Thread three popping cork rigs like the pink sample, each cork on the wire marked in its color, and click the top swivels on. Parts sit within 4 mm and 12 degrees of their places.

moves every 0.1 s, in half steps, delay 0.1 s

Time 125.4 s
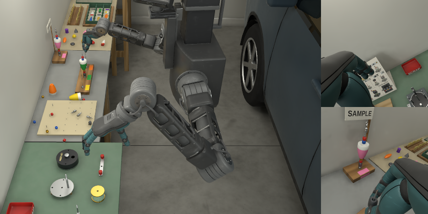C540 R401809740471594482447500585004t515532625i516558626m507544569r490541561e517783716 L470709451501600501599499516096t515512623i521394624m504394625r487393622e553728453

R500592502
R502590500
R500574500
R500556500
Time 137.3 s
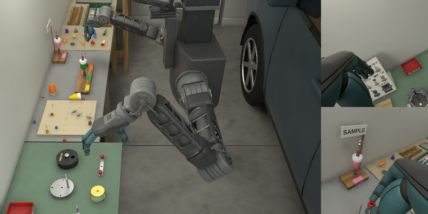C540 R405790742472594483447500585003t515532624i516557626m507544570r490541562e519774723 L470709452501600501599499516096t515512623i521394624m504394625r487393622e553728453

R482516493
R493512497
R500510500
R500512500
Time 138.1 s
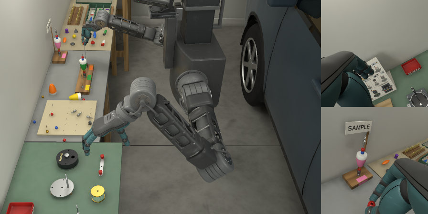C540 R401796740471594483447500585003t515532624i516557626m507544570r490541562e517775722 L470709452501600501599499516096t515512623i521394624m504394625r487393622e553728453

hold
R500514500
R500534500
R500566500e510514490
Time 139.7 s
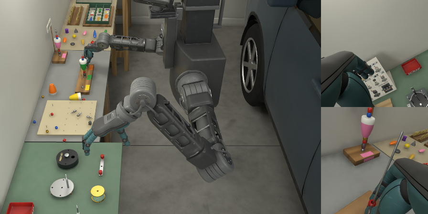C540 R401829740471594483447500585003t515532624i516557626m507544570r490541562e519784715 L470709452501600501599499516096t515512623i521394624m504394625r487393622e553728453

Rt500501500i500499500
Rt500499500i500501500
Rt500497500i500503500
Rt500495500i499505500
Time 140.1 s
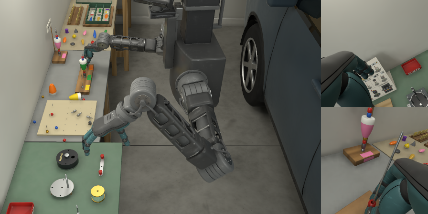C540 R401829740471594483447500585005t515531624i516558626m507544570r490541562e519784715 L470709452501600501599499516096t515512623i521394624m504394625r487393622e553728453

Rt500494500i499508500m500500502r500499502
Rt500499500r500499503
Ri500503500m500499503
Rm500500502r500500502
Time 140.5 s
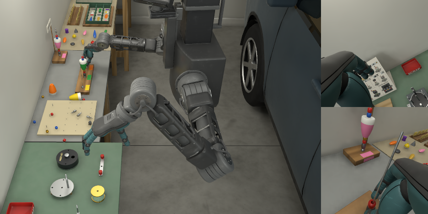C540 R401829740471594483447500585013t515527624i515565626m507544572r490540564e519784715 L470709452501600501599499516096t515512623i521394624m504394625r487393622e553728453

Rm499500502
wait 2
R505500503
R513498502
R526496495
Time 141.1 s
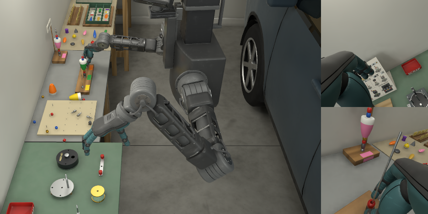C540 R402829740471594483447499585011t515528624i515565626m506544574r490540566e520783715 L470709452500600501599499516096t515512623i521394624m504394625r487393622e553728453

R539496481
R550496450
R554496421
R549498403e553518476
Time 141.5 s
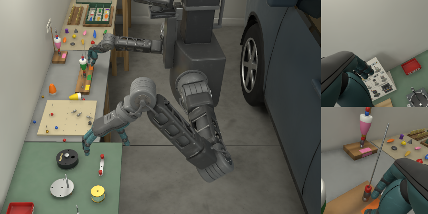C540 R410828734471594483447499585011t515528624i515565626m506544574r490540566e527785714 L470709452500600501599499516096t515512623i521394624m504394625r487393622e553728453

R538500397e538518475
R523500394e519522472
R510500390e502526469
R496500391e486528468
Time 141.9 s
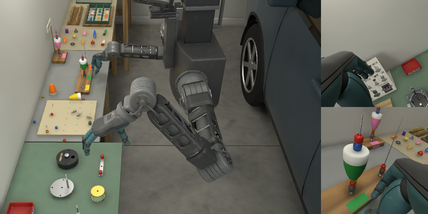C540 R417828712471594483447499585011t515528624i515565626m506544574r490540566e536789709 L470709452501600501599499516096t515512623i521394624m504394625r487393622e553728453

R486498393498500500500e473528464
R478498392e462528462
R474500393e454530458
R468500394e447530453
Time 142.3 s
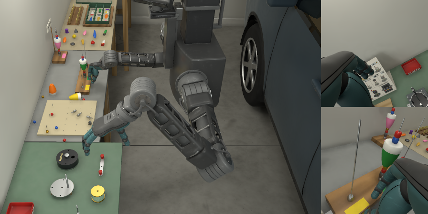C540 R415828690471594482447499585011t515528624i515565626m506544574r490540566e532795701 L470709452501600501599499516096t515512623i521394624m504394625r487393622e553727453

R464500395e442528450
R461500397e439524446
R459500398e438520440
R459498398e437516436
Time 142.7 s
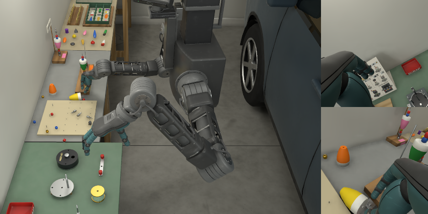C540 R407828668471594482447500585011t515528624i515565626m506544574r490540566e520801691 L470709452501600501599499516096t515512623i521394624m504394625r487393622e553728453

R459498398e439512434
R459500400e439508434
R457500400
R457500398e439496434
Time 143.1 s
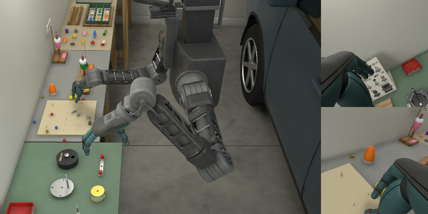C540 R399828647471594482447500585011t515528624i515565626m506544574r490540566e507803677 L470709452501600501599499516096t515512623i521394624m504394625r487393622e553728453

R457500398e430484450
R455500401e422474462
R451500401e415466469
R451502401e411456470
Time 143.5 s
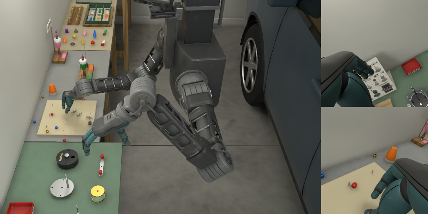C540 R389828626471594483447500585011t515528624i515565626m506544574r490540566e493801666 L470709452501600501599499516096t515512623i521394624m504394625r487393622e553728453

R452506407e421456458
R459510424e447464447
R468516439e468476447
R479518461
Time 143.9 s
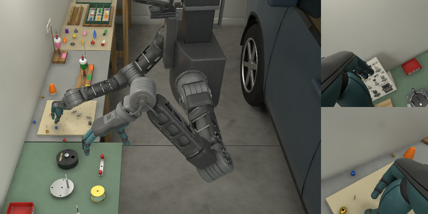C540 R380829608471594483447500585011t515528624i515565626m506544574r490540566e477792656 L470709452501600501599499516096t515512623i521394624m504394625r487393622e553728453

R486516480
hold
R500504498
hold
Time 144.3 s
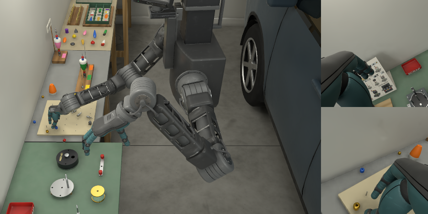C540 R378832604471594482447500585011t515528624i515565626m506544574r490540566e475790651 L470709452501600501599499516096t515512623i521394624m504394625r487393622e553728453

hold
R493504497
R484510493
R475518486
R472526483
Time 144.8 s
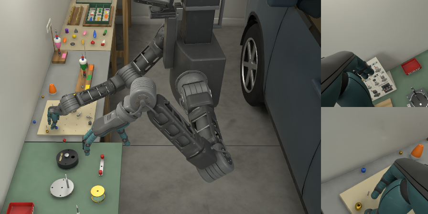C540 R376833603471594482447500585011t515528624i515565626m506544574r490540566e474789649 L470709452501600501599499516096t515512623i521394624m504394625r487393622e553728453

R481528487
R491522494
R498516498498500500500
R498510498
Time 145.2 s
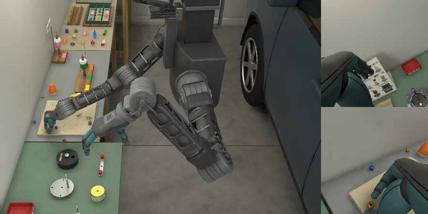C540 R372838600471594482447500585011t515528624i515565626m506544574r490540566e471786644 L470709451501600501599499516096t515512623i521394624m504394625r487393622e553728453

hold
hold
hold
Rt499505500i500494500
hold
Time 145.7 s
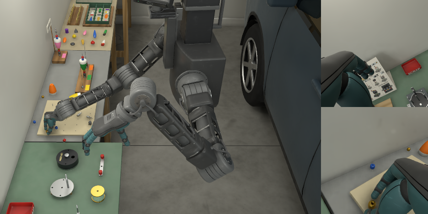C540 R372839600471594482447500585011t515528624i515565626m506544574r490540566e471786644 L470709452501600501599499516096t515512623i521394624m504394625r487393622e553728453

Rt500504500i501493499
R502502500t500504500i501492499
Rt501504500
Rt500502499i500497499
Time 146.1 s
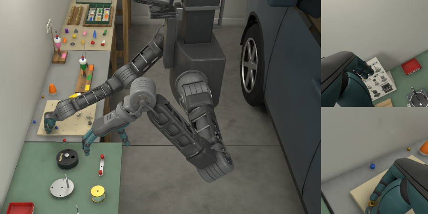C540 R372839600471594481447500585003t515533624i516559626m506544574r490540566e472786644 L470709452501600501599499516096t515512623i521394624m504394625r487393622e553728453

Ri500497498m500500498r500500498
Rm501500497r500500497
hold
Rm500500497r500500498
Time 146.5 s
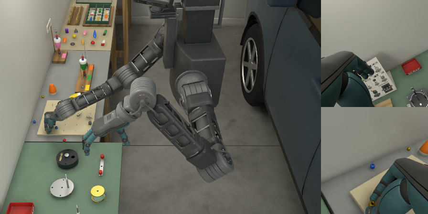C540 R372839600471594481447501585003t515533624i516558625m506544572r490540564e472786644 L470709452500600501599499516096t515512623i521394624m504394625r487393622e553728453

hold
R502498502
R503490504
R508480513
R515470524
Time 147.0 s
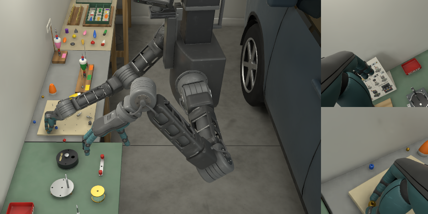C540 R373838601471594481447501585003t515533624i516558625m506544570r490540562e472787645 L470709452501600501599499516096t515512623i521394624m504394625r487393622e553728453

R530466543
R547462565
R558466581e543532590
R561474588
